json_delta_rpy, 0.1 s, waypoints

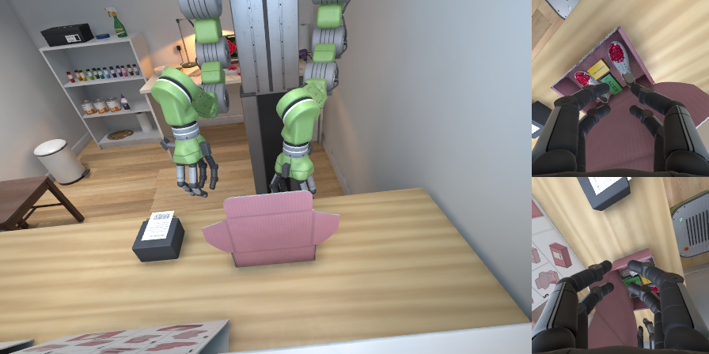R 509 -231 245, 16 1 -99, -90 41 -14, 21, tips 19 -19 146, 18 18 146, -18 18 146, -18 -18 146. L 533 4 186, 11 -9 -99, 62 79 -1, 29, tips 18 22 147, 18 -23 147, -18 -23 147, -18 23 147. Base. Camera 1017 -51 683, -77 -1 -64, 6 99 -9

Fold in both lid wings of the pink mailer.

{"right": {"position": {"x": 63.9, "y": 24.6, "z": 0.8}, "rotation": {"roll": -3.0, "pitch": 0.5, "yaw": 13.8}, "grip": 0.20, "thumb": {"thumb_x": 0.0, "thumb_y": -0.9, "thumb_z": 0.3}, "index": {"index_x": 0.0, "index_y": 2.9, "index_z": 0.9}, "middle": {"middle_x": 0.0, "middle_y": 3.0, "middle_z": 0.8}, "ring": {"ring_x": 0.0, "ring_y": -2.9, "ring_z": 0.8}}, "left": {"position": {"x": -7.2, "y": 57.0, "z": 32.1}, "rotation": {"roll": 6.3, "pitch": -1.0, "yaw": -23.5}, "grip": 0.20, "thumb": {"thumb_x": 0.5, "thumb_y": -0.6, "thumb_z": 0.0}, "index": {"index_x": 0.0, "index_y": 1.7, "index_z": -0.1}, "middle": {"middle_x": 0.0, "middle_y": 1.8, "middle_z": -0.1}, "ring": {"ring_x": 0.0, "ring_y": -1.7, "ring_z": -0.1}}, "base": {"forward": 0.1, "left": 0.4, "turn_left": 0.0}}
